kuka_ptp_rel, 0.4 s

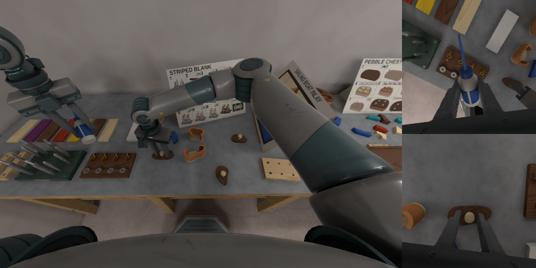R joints 90 -9 -104 94 -91 76 -67, 451 185 30, 0 0 -100, 18 98 0, 36. L joints 103 76 -87 127 -77 101 89, 431 410 219, 0 -1 -100, 61 -79 1, 37. Torso joints 742. Base. Head 0 52. Camera 131 4 581, 62 0 -79, 0 -100 0

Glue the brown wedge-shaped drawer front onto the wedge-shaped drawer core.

R: PTP_REL {A1 -0.06, A2 -0.07, A3 -0.02, A4 -0.22, A5 0.11, A6 0.08, A7 -0.15}
R: GRIP(0.4)
L: GRIP(26.7)
